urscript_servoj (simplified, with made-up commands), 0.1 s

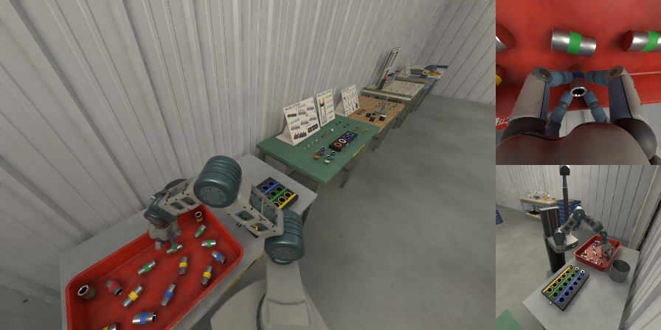R joints 25 -83 35 101 9 25 -11, 511 316 860, 30 19 -94, 40 86 31, 35, tips 0 -27 158, 28 0 157, 0 28 158, -27 0 158. Torso joints 577. Base. Camera 19 130 1561, 72 -31 -63, -39 -92 0
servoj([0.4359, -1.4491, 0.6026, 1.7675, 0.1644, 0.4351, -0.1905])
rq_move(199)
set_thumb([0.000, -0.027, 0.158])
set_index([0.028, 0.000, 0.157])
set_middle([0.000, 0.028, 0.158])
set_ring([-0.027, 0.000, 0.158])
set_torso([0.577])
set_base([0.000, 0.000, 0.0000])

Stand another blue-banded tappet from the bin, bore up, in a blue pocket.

servoj([0.4596, -1.4733, 0.6177, 1.7513, 0.1643, 0.4359, -0.1904])
rq_move(219)
set_thumb([0.000, -0.021, 0.158])
set_index([0.018, 0.000, 0.157])
set_middle([0.000, 0.023, 0.158])
set_ring([-0.021, 0.000, 0.158])
set_torso([0.576])
set_base([0.000, 0.000, -0.0004])
